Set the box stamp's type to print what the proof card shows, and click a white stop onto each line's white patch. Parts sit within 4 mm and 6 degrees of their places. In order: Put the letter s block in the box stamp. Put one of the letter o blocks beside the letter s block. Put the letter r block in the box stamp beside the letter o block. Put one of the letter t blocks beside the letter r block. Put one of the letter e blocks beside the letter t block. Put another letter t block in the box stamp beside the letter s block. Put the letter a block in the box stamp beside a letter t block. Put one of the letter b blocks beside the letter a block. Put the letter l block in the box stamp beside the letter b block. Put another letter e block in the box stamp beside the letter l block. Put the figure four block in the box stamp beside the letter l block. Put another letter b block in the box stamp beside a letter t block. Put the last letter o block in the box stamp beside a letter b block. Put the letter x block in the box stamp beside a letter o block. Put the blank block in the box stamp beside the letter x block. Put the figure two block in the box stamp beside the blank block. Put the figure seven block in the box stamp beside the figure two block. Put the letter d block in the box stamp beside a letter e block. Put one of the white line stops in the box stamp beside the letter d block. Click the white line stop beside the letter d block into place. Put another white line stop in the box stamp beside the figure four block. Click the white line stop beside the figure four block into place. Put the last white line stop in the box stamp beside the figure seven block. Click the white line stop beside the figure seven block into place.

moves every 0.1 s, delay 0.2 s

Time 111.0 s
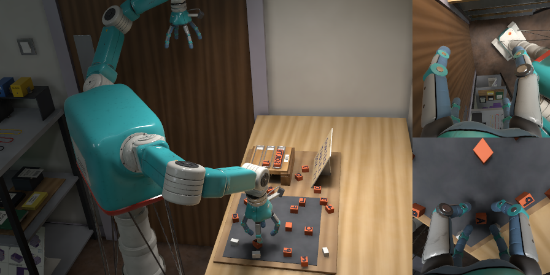C530 R513759549506600504479505402051t500468623i532500623m500532623r468500623e466672500 L458669741500600500544500410126t500573623i573500623m500427623r427500623e394644755

hold
hold
R500499501
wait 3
R499503500501500499500
R499507500501499499500
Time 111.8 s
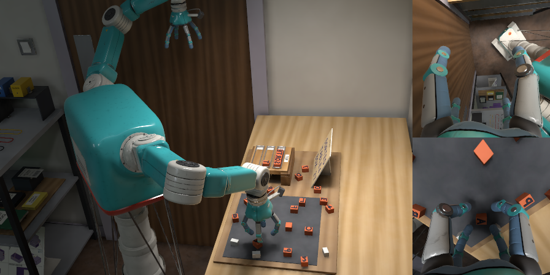C530 R514759550506600504479505402051t500468623i532500623m500532623r468500623e466672500 L458669742500600500544500410126t500573623i573500623m500427623r427500623e394644755

R499509500
R500509500
R500508499500500499500
R500506499t500503500i495500500m500496500r504500500
R499503500t500511500i489500500m500489500r511500500
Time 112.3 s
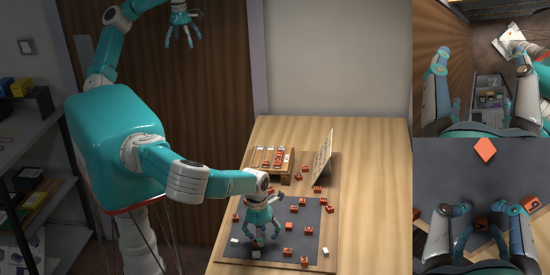C530 R514763550507600505480506402051t500468623i532500623m500532623r468500623e468673501 L458669742500600500544500410126t500573623i573500623m500427623r427500623e394644755

Rt500503500i494500499m500495499r505500499
Rt500501500i497500500m500498500r502500500
Rt500502500i498500500m500499500r501500500
Rt500505499i494500498m500494499r506500499
Rt500508498i489500496m500488497r511500497
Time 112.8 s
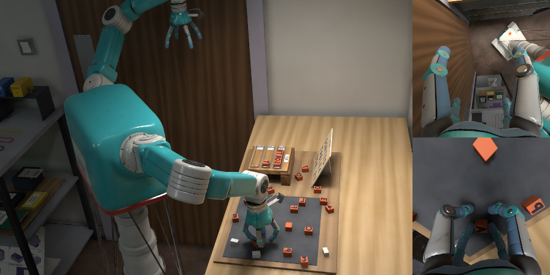C530 R514765550508600505480506402040t500473623i525500623m500526623r474500623e469673501 L458669742500600500544500410126t500573623i573500623m500427623r427500623e394644755

Rt500508497i487500495m500486495r514500495
Rr512500495
R500498500i495500498
R500495500500500501500
R500491500
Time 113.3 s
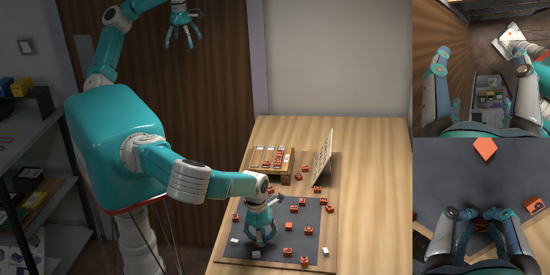C530 R514765550508600505480506402027t500483620i512500619m500523623r477500622e469673501 L458669742500600500544500410126t500573623i573500623m500427623r427500623e394644755

R499488499
R500485505500499500500
R502483516500496500500
R503482529500494500500
R504481540499492501500
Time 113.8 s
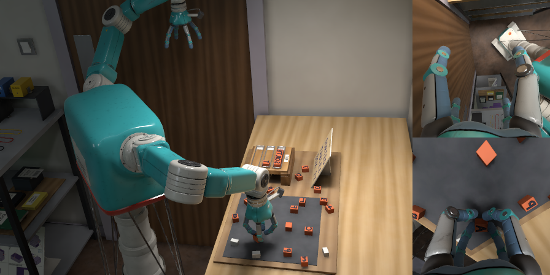C530 R514758553507600505483506402026t500483620i511500618m500523623r477500622e468672501 L458669741500600500544500410126t500573623i573500623m500427623r427500623e394644755

R506481549499490501500
R507481556499488501500e543490536
R507481561499487501500e544487545
R508481565499486500500e542488552
R508483567499486501500e538490556
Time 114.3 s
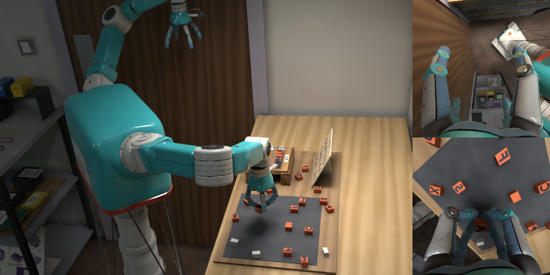C530 R519748581504600504503504400026t500483620i511500618m500523623r477500622e489668517 L458669741500600500544500410126t500573623i573500623m500427623r427500623e394644755

R508484567499486501500
R508486567499485501500
R507488566500485501500
R507491562500486500500
R506495556500488500500
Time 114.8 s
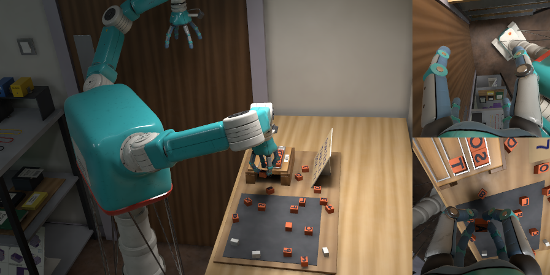C530 R524741614501600503527502404026t500483620i511500618m500523623r477500622e505665542 L458669742500600500544500410126t500573623i573500623m500427623r427500623e394644755

R505498548500489500500e506505548
R504502539500491500500e503506539
R503506528501493500500e502508529
R501509516501495500500
R500508507501497500500
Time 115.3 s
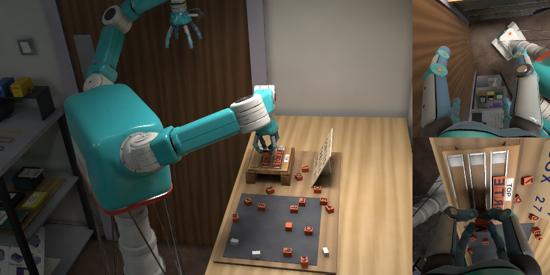C530 R528741641500600502547502412026t500483620i511500618m500523623r477500622e511667570 L458669742500600500544500410126t500573623i573500623m500427623r427500623e394644755

hold
R499500500500500500500
hold
hold
R499498499
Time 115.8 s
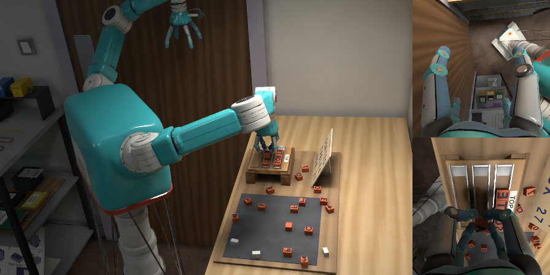C530 R529744644499600503550503413026t500483620i511500618m500523623r477500622e512670575 L459669742500600500544500410126t500573623i573500623m500427623r427500623e394644755

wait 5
R499498499
hold
hold
R499502499499500500500
R499506500498500500500
R499509500498500500500
